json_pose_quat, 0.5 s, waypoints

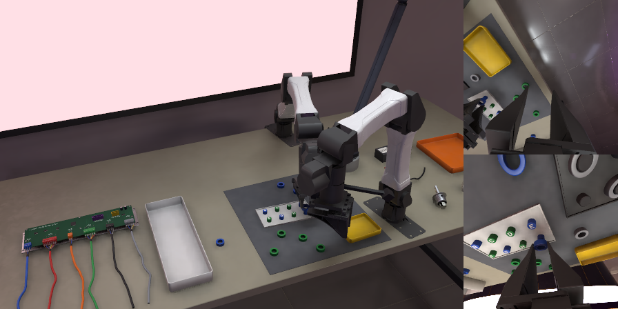R 286 155 888, 15 30 -94, -91 41 -1, 24. L 328 380 981, -1 2 -100, 76 65 1, 44. Camera 982 1032 1766, -39 -76 -53, -88 47 -3
{"right": {"position": [0.286, 0.155, 0.888], "rotation": [0.144, -0.536, 0.827, 0.086], "gripper": 0.024}, "left": {"position": [0.328, 0.380, 0.981], "rotation": [0.007, -0.420, -0.907, -0.006], "gripper": 0.044}}

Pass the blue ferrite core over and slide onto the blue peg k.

{"right": {"position": [0.285, 0.156, 0.887], "rotation": [0.188, -0.531, 0.819, 0.114], "gripper": 0.021}}
